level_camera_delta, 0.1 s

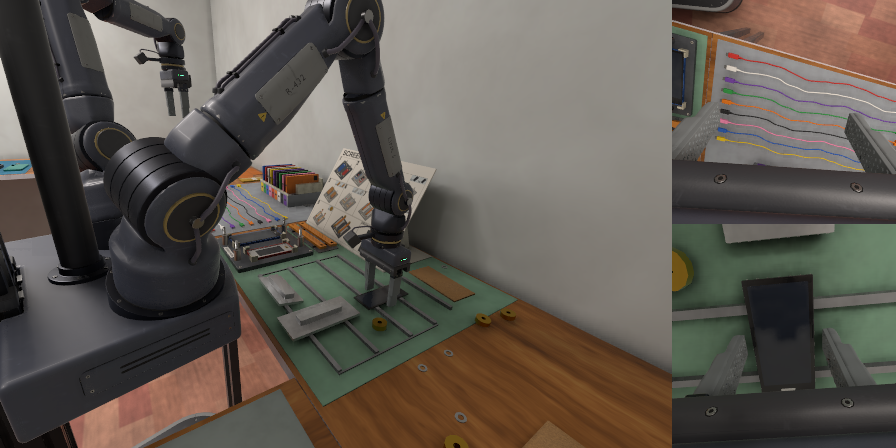R 116 388 615, 0 100 0, -55 0 83, 65. L -495 43 1059, 0 100 0, -70 0 72, 110. Base. Camera 408, 1 35 94, 100 -4 0

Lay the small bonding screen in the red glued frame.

R500500500500500500483 L500500500500500500500
